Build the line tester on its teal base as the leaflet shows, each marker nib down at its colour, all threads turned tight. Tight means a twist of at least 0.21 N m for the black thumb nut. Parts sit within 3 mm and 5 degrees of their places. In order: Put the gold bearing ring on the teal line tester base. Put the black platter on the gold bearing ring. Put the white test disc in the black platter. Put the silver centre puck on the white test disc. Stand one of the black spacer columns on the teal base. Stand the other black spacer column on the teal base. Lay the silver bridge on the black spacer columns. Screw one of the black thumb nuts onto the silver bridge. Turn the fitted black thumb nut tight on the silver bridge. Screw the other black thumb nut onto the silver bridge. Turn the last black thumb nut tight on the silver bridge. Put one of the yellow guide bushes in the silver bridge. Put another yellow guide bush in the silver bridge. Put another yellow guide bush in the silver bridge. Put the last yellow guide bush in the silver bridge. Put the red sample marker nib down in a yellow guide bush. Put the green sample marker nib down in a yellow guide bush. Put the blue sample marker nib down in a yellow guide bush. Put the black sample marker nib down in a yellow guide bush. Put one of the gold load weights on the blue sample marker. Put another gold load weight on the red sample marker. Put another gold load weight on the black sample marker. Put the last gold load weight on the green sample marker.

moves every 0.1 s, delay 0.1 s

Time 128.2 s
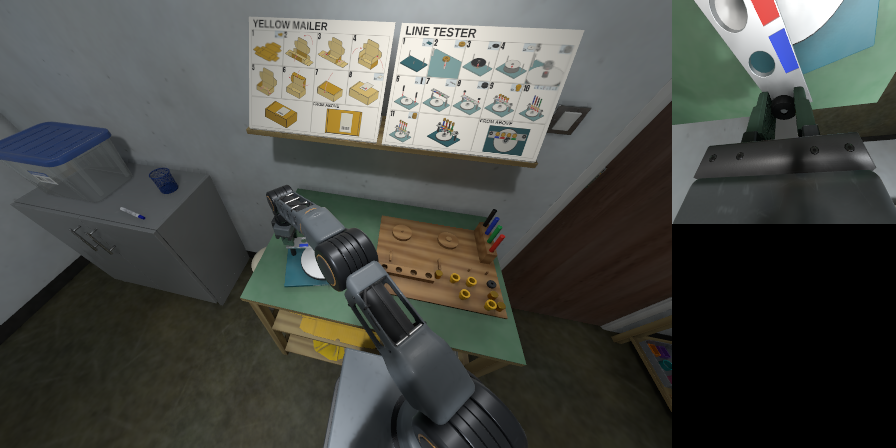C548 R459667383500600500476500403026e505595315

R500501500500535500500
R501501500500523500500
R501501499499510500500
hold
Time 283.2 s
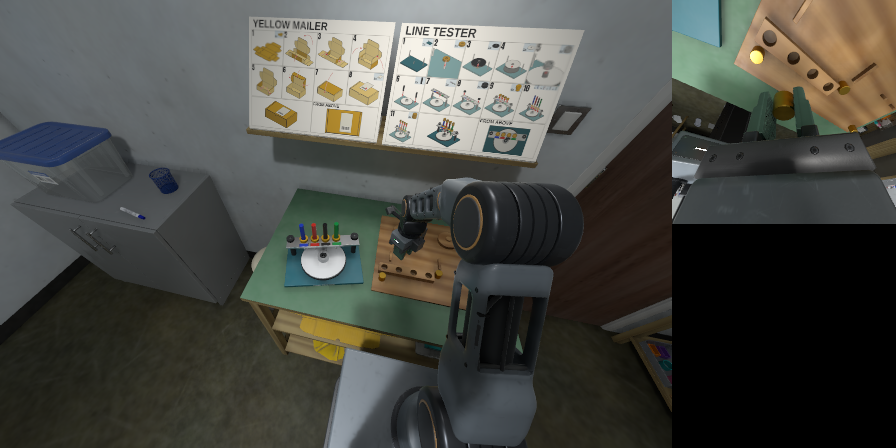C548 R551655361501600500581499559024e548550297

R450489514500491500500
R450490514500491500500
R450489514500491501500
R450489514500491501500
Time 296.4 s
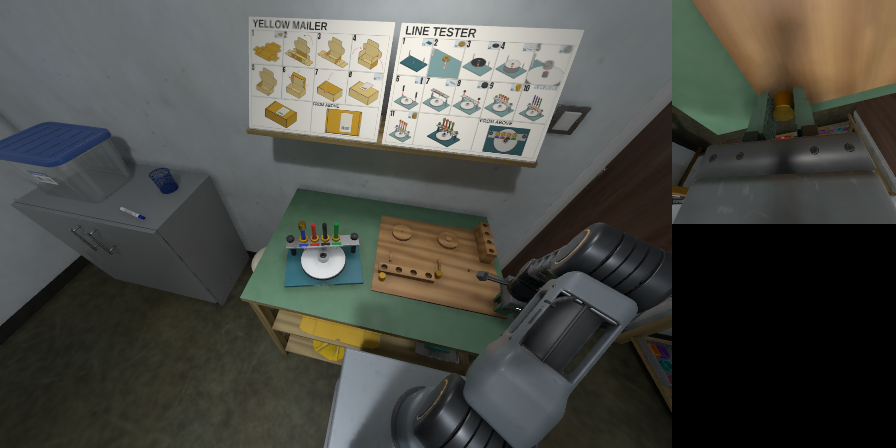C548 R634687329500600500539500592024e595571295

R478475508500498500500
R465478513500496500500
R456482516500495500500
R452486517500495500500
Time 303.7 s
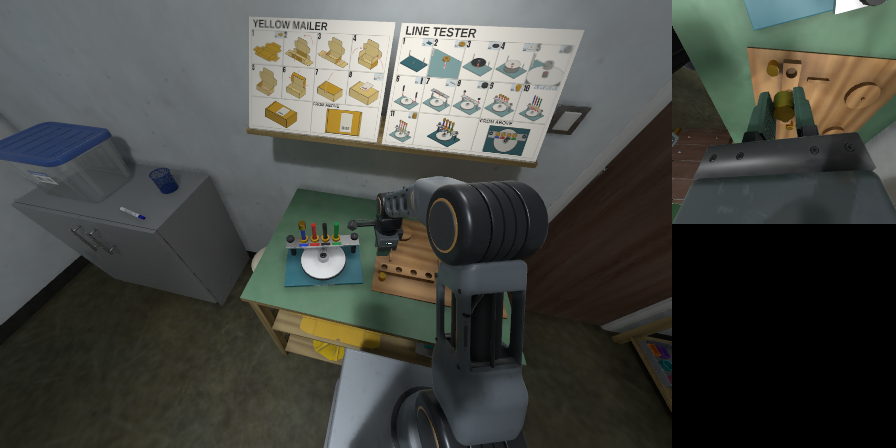C548 R534655364501600500496500600024e542552299

R449485518500495500500
R449485519500495501500
R449484519500496501500
R449484518500496500500
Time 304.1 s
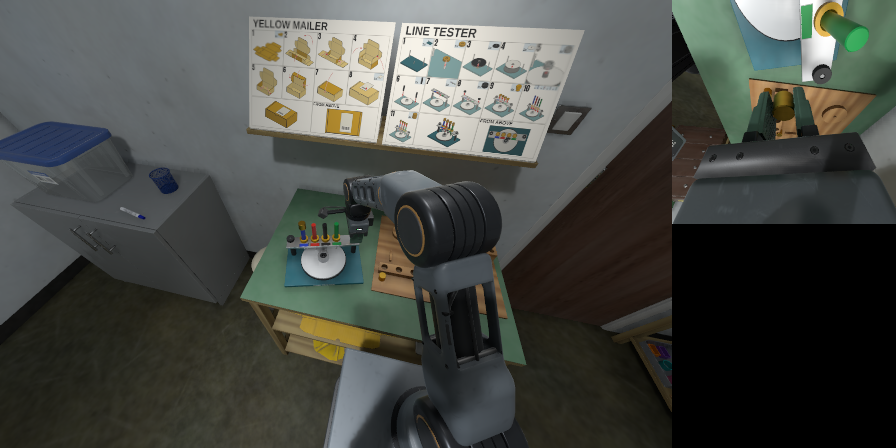C548 R513648372501600500489500599024e533556302

R449485518500496500500
R451485518500496501500
R454486517500496501500
R465489512
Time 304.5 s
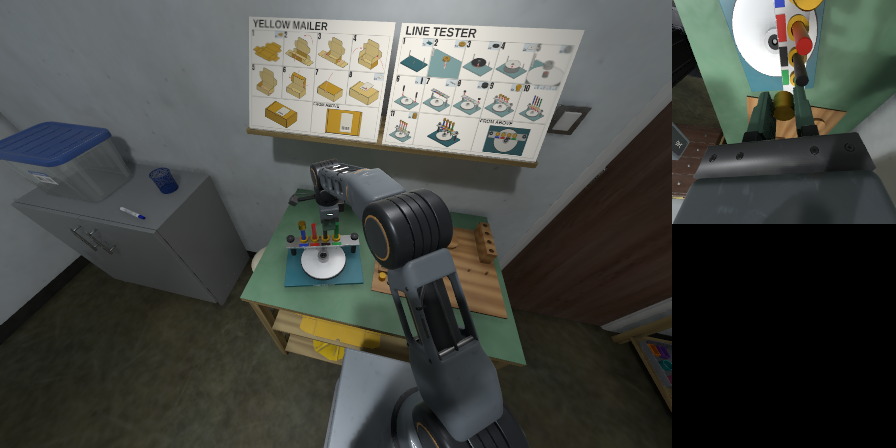C548 R492642380501600500484500599024e523564307

R478493508501498500500
R490496504
hold
hold
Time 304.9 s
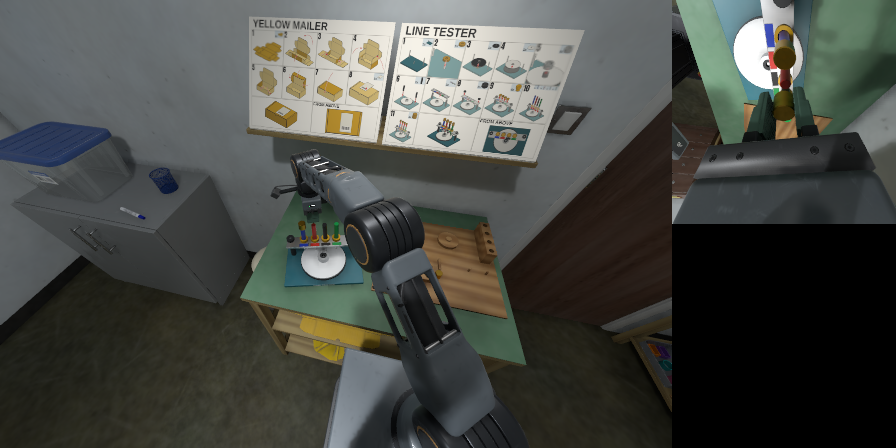C548 R481638384501600500481500598024e518570310

hold
hold
R500503501
R501506501
R501509501
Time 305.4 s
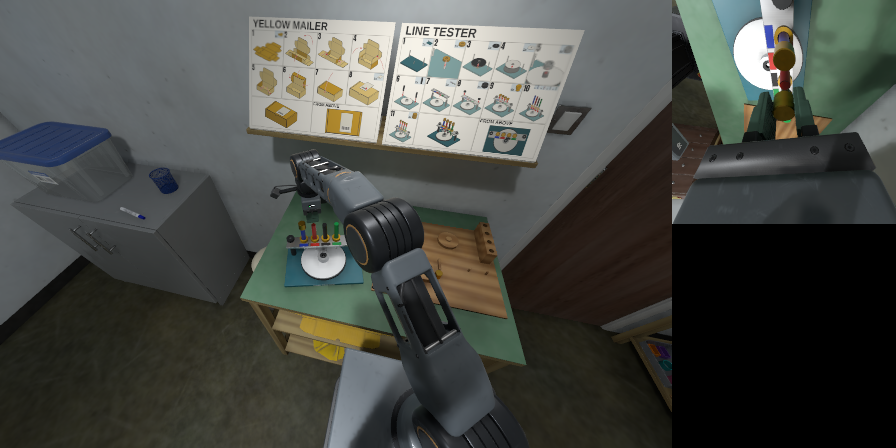C548 R481639384500600500481500598024e518571310

R501510500
R501512500
R501512500
R501510500
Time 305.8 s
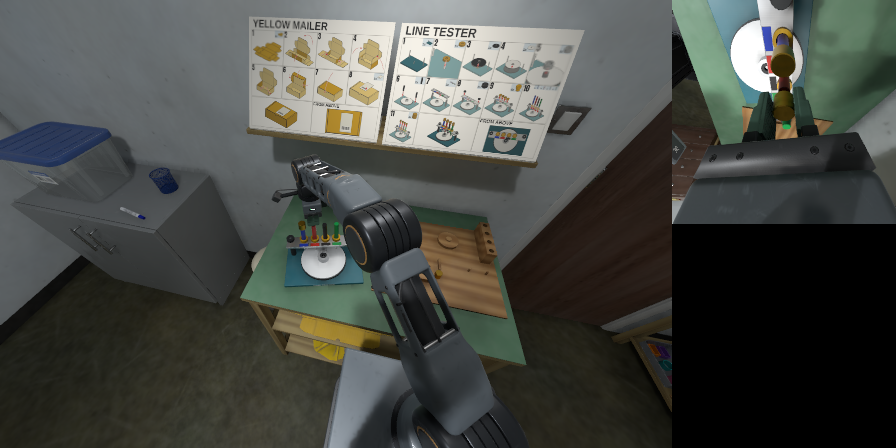C548 R481643384500600500481500598024e517572311

R500507500
R500505500
R500503500
R500502500
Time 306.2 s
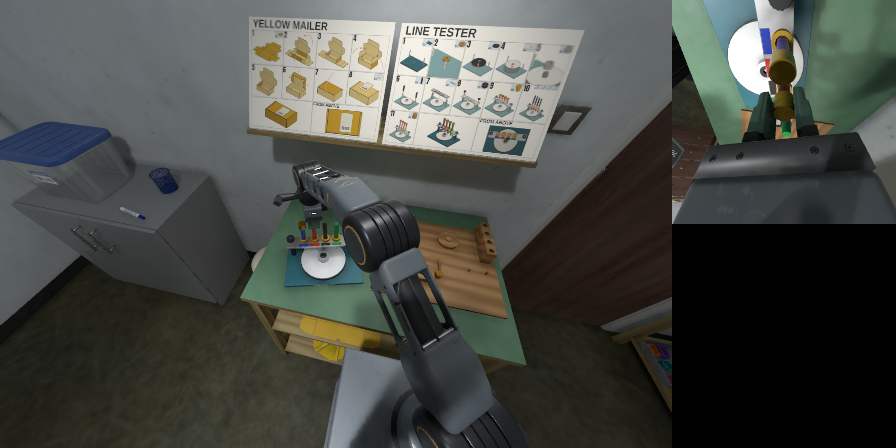C548 R481647384500600500481500598024e517573311

hold
hold
hold
R500501500
R500503500
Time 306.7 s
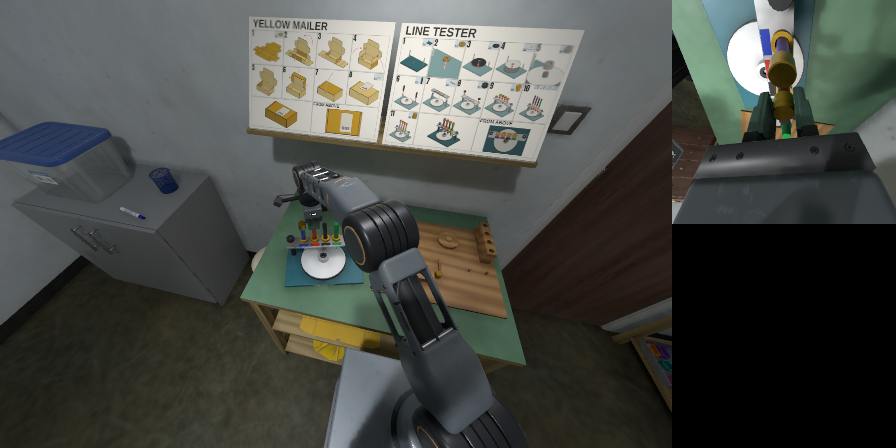C548 R481647384500600500481500598024e517573311

R499504499
R498504498
R499503498
R500502499
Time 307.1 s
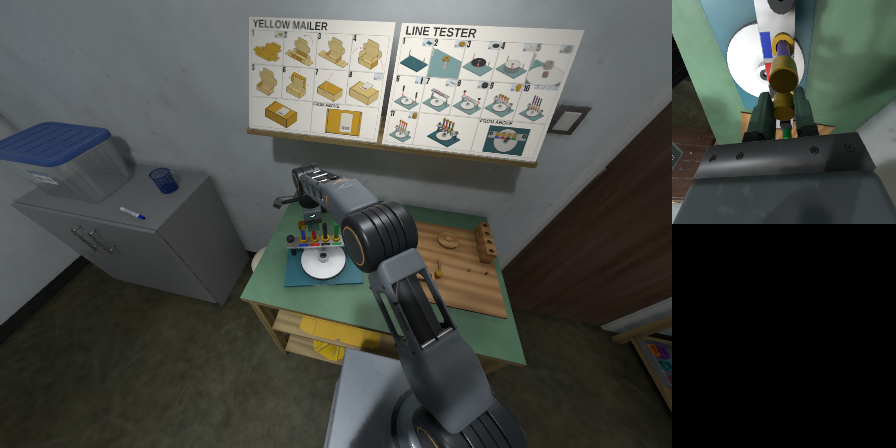C548 R481649384500600500480500598024e517574311

hold
hold
R500500500500500500512
hold
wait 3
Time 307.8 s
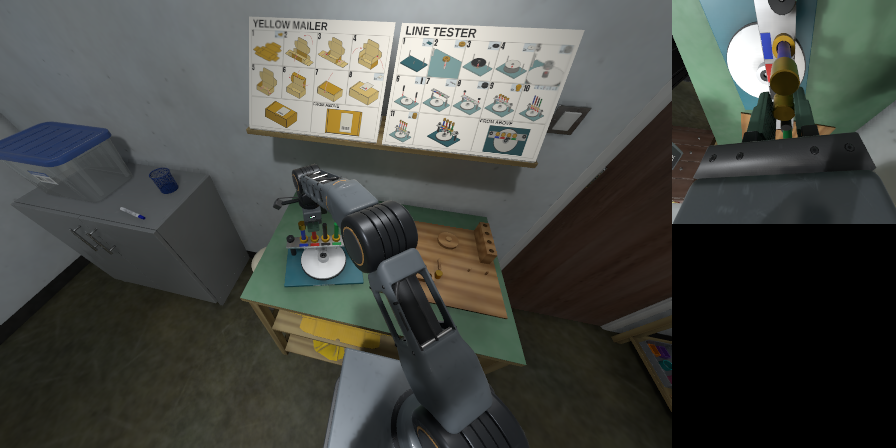C548 R481650384500600500480500598027e517574311

hold
hold
hold
R500492500
R501484499
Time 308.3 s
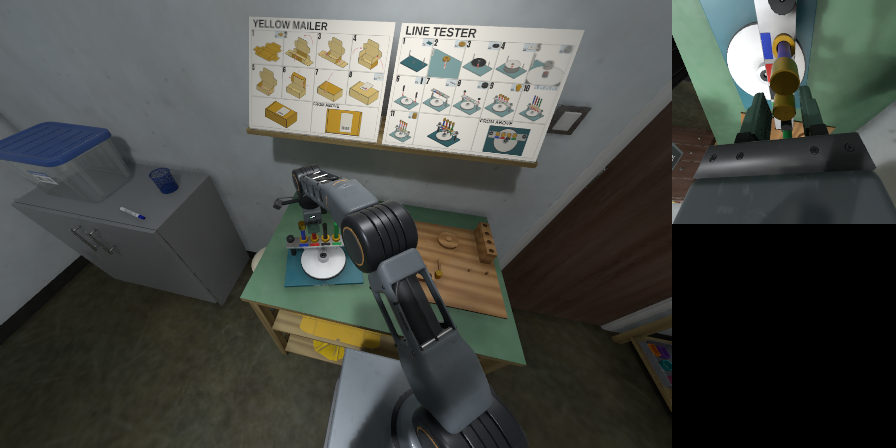C548 R481649384500600500480500598036e517574311

R503476496500498500500
R507477491500495500503
R515489482500490500500
R522506473500486500500
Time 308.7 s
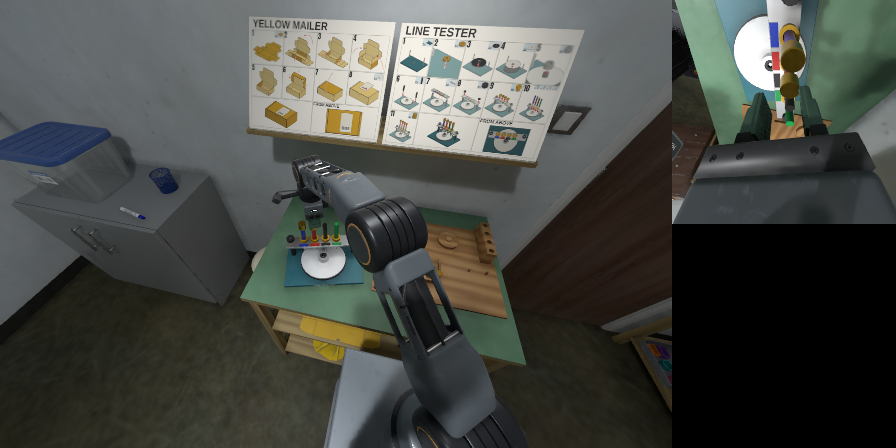C548 R483640381500600501476499597036e518569309

R527517470499483500500
R530521470499481500500
R532523472500481500500
R533523475500481500500
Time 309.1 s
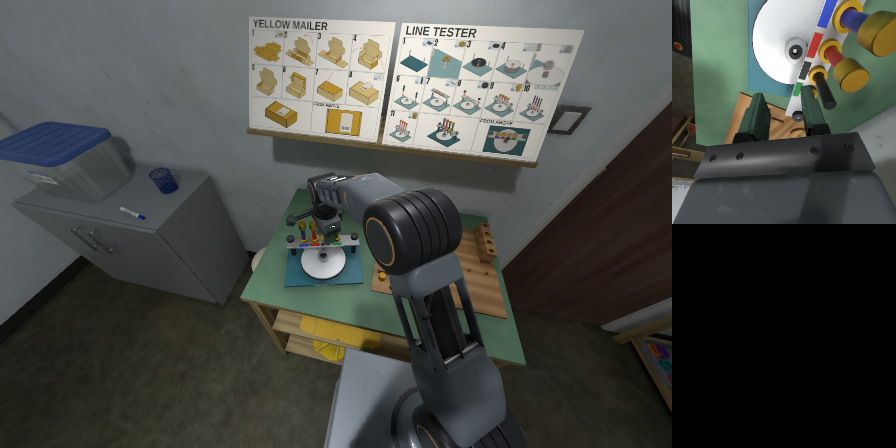C548 R494648369500600500452500588039e524558301

R534524478500481500500
R536524481500481500500
R537523483500481500500
R538523486499481500500
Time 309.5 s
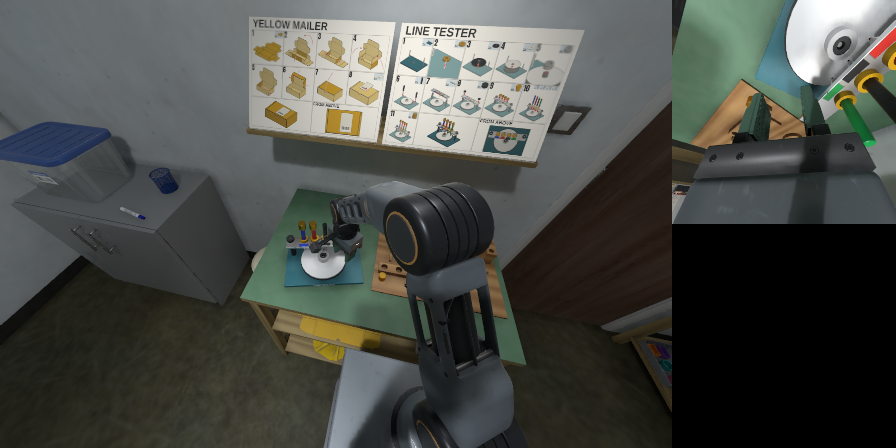C548 R509658360500600501430500571039e530554298

R539523489499481500500
R541523492500481500500
R542523495500481500500
R542523497500481500500
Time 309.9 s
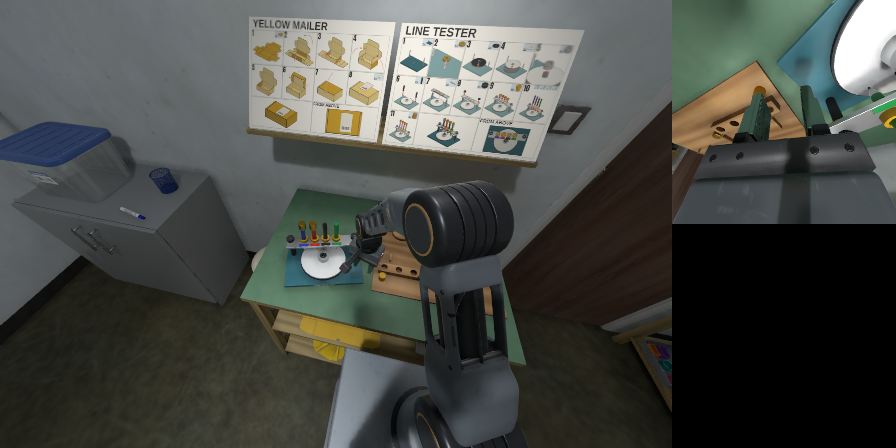C548 R526668355500600500413500549039e536554300

R536524499500484500500
R529524500501488500500
R517521500500493500500
R507515500500497499500
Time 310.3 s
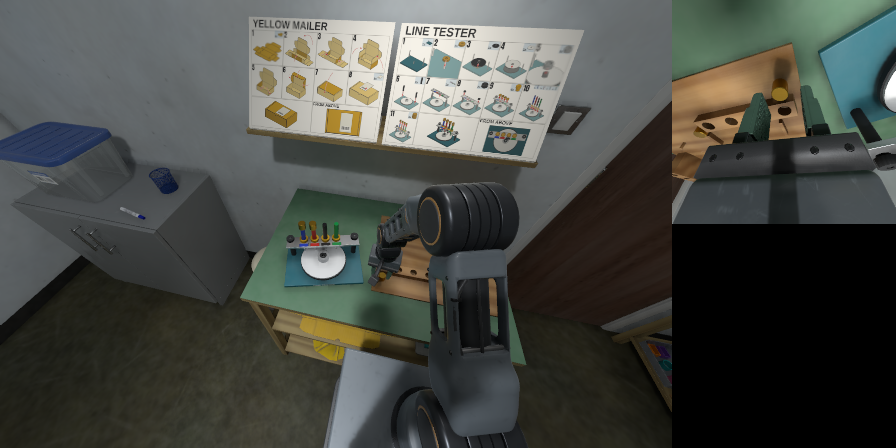C548 R540678355499600500405500530039e543558306

R501507500
hold
hold
hold
hold
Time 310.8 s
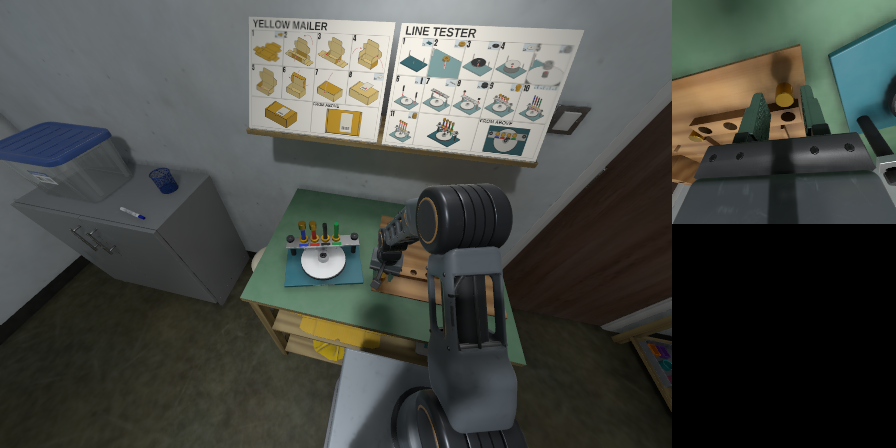C548 R540681355500600500404500528039e543560308

R501504500
R501510500
R501515500
R501517500
R501514500
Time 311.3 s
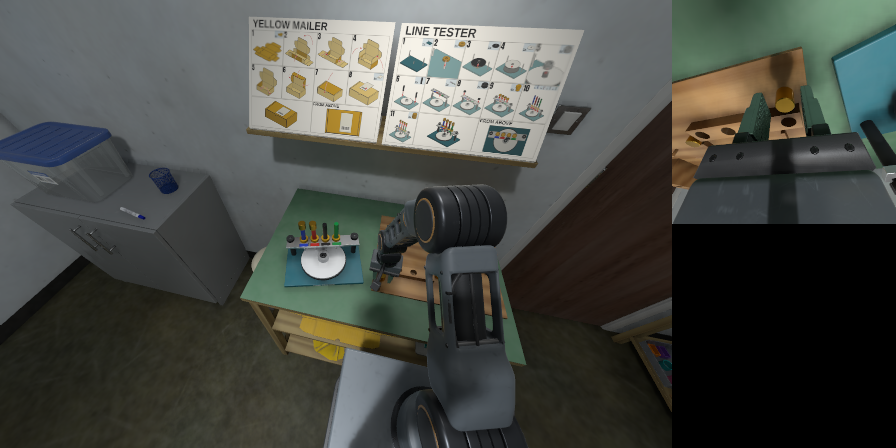C548 R541684355500600500404500528039e543562310

R500510500
R500505500
R500502500
hold
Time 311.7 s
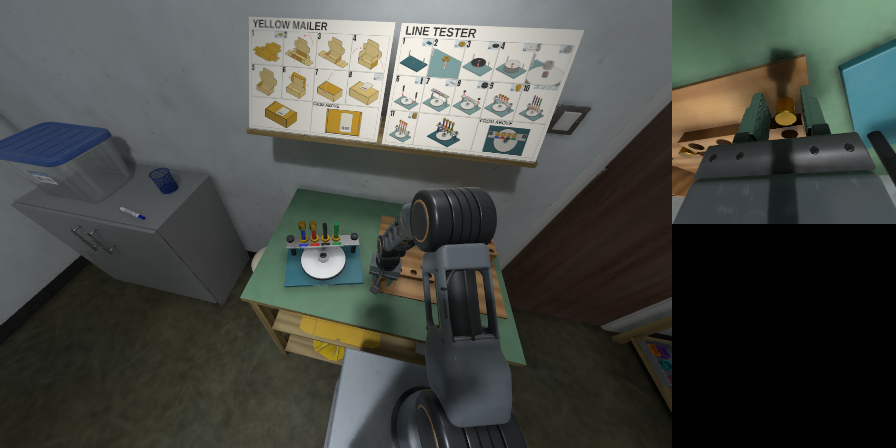C548 R541689355500600500404500528039e543566313

R500500500500500501497
hold
hold
hold
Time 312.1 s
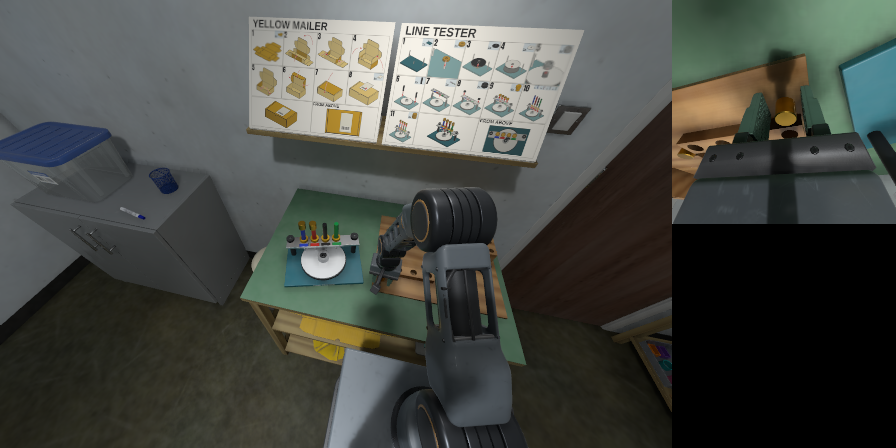C548 R541689355499600500404500529036e543566313

R500500500500500500497
hold
R500500500500500500497
hold
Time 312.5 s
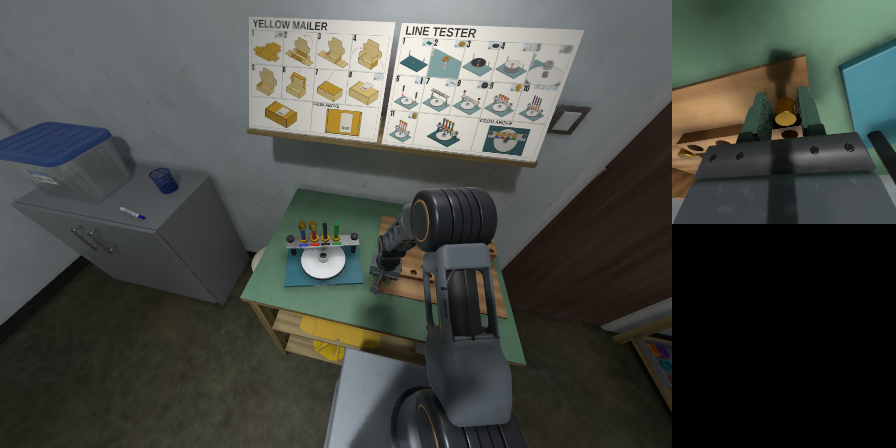C548 R541689355499600500404500529030e543566313

R500499500500500500497
hold
R500500500500500500497
hold
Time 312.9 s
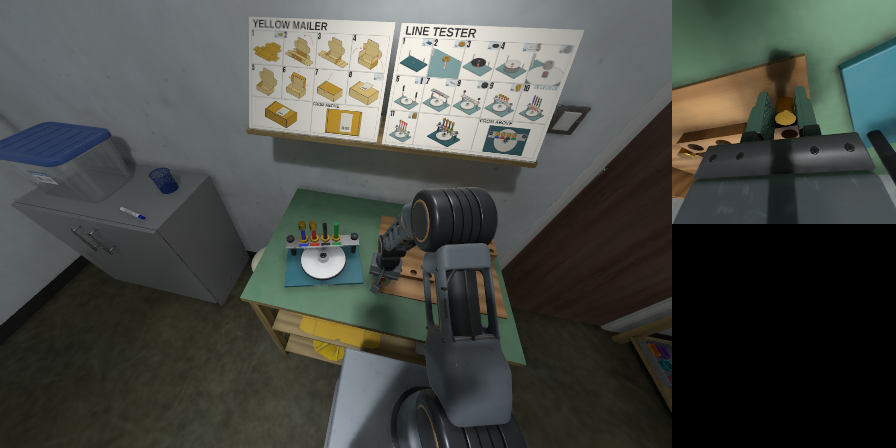C548 R541689355499600500404500529025e543565313

R500500500500500500497
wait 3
R500493500
R498485500500501500500
R489475500500505500500
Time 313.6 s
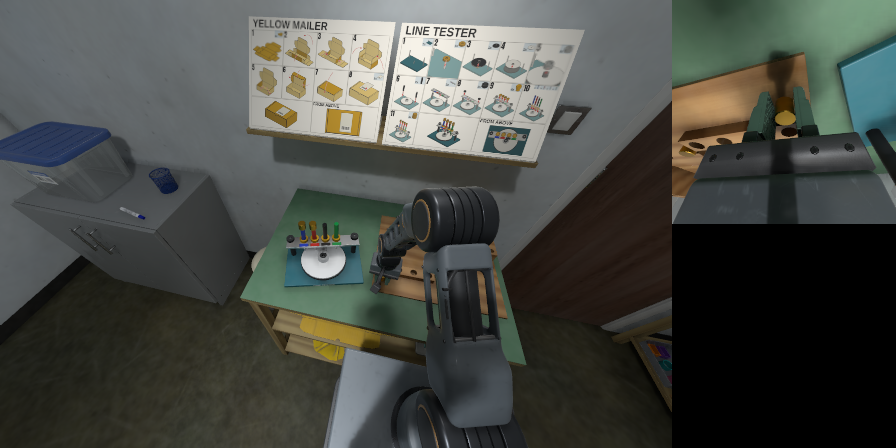C548 R541687355499600500404500529025e543565312

R479468500500511500500
R468467501500517499500
R461469503500522499500
R457470507500524500500
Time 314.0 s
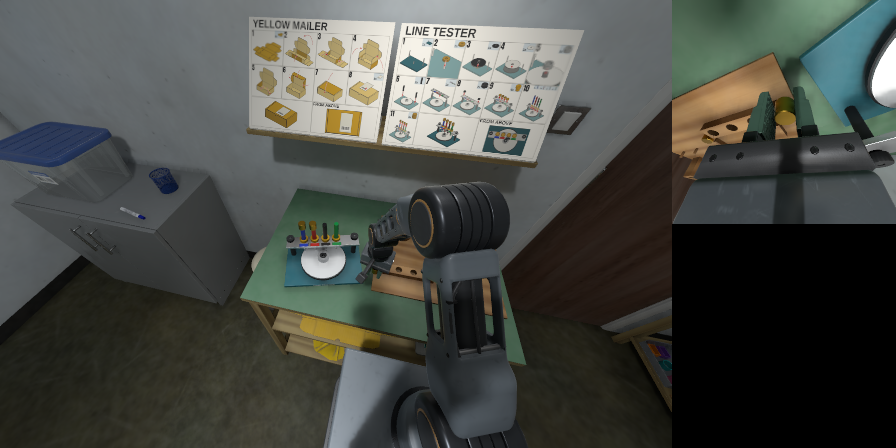C548 R531674355500600500411500546025e539558306

R457470510500525500500
R458470514499526500500
R460469518499527500500
R462469522500527501500
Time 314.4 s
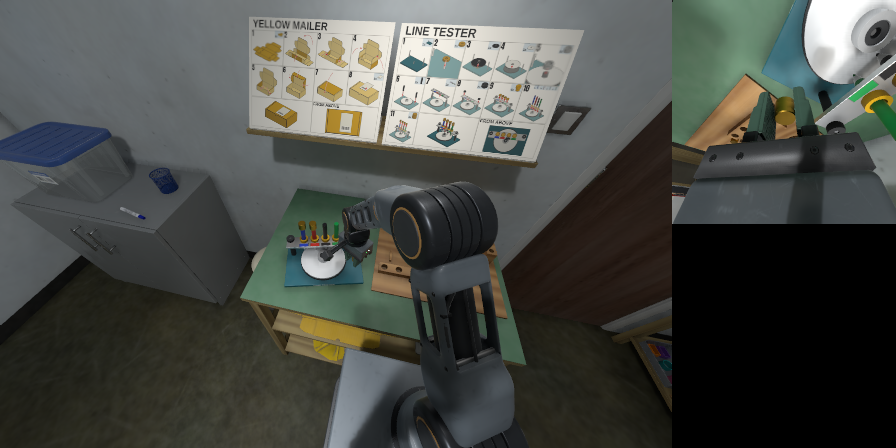C548 R513662360501600500434500575025e532555301

R465470524500526501500
R467470528500526500500
R470471532500525500500
R473472534500524500500
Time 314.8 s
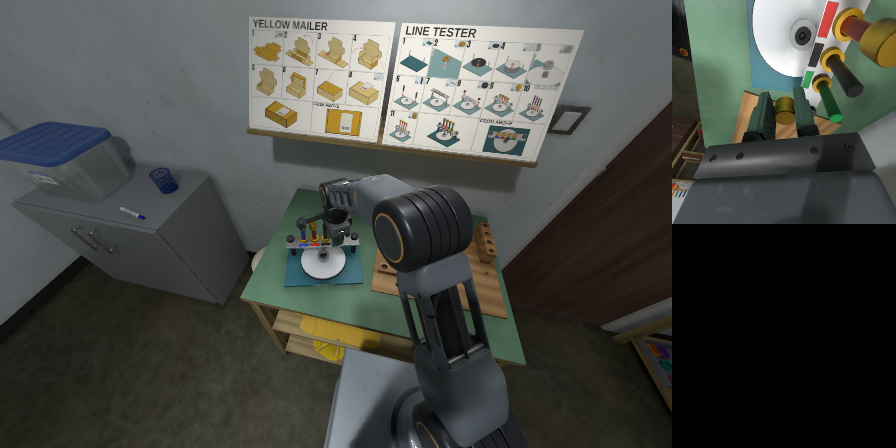C548 R498648371500600500467500594025e527557302

R477475533500522500500
R483481526500517500500
R489487517501511500500
R495494508
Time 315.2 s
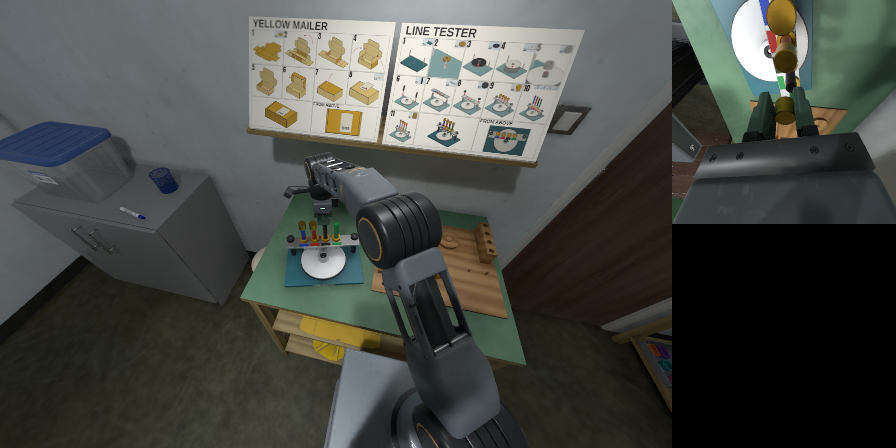C548 R490639383500600500495500600024e522566308

hold
R500500500500500500500
R501499500
hold
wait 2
